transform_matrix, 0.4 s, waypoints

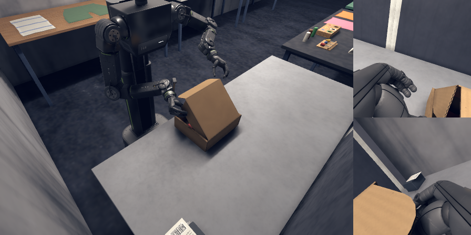R 505 -114 150, 94 29 -17, 30 -95 0, 0, tips 12 33 104, 20 45 105, 3 45 105, -9 36 47, -18 35 43. L 453 192 197, 50 -64 -59, -81 -59 -4, 39, tips 12 -13 104, 18 -65 105, 3 -65 105, -11 -66 102, -23 -68 92. Base. Camera 963 -601 796, -51 48 -71, 67 74 1
right matrix: 0.164 0.298 0.940 0.505 0.053 -0.955 0.293 -0.114 0.985 0.002 -0.172 0.150; gripper: 0.000; thumb: 0.012 0.033 0.104; index: 0.020 0.045 0.105; middle: 0.003 0.045 0.105; ring: -0.009 0.036 0.047; little: -0.018 0.035 0.043
left matrix: 0.316 -0.809 0.496 0.453 -0.497 -0.587 -0.640 0.192 0.808 -0.044 -0.587 0.197; gripper: 0.039; thumb: 0.012 -0.013 0.104; index: 0.018 -0.065 0.105; middle: 0.003 -0.065 0.105; ring: -0.011 -0.066 0.102; little: -0.023 -0.068 0.092
base: 0.000 0.000 0.000

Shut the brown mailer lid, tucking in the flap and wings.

right matrix: 0.167 0.303 0.938 0.505 0.052 -0.953 0.299 -0.113 0.985 -0.001 -0.175 0.149; thumb: 0.013 0.050 0.097; index: 0.018 0.037 0.102; middle: 0.004 0.035 0.101; little: -0.018 0.034 0.043
left matrix: 0.237 -0.935 0.264 0.463 -0.712 -0.352 -0.608 0.175 0.661 -0.043 -0.749 0.238; gripper: 0.049; thumb: 0.012 -0.009 0.104; index: 0.018 -0.070 0.105; middle: 0.003 -0.070 0.105; ring: -0.011 -0.070 0.102; little: -0.023 -0.071 0.092
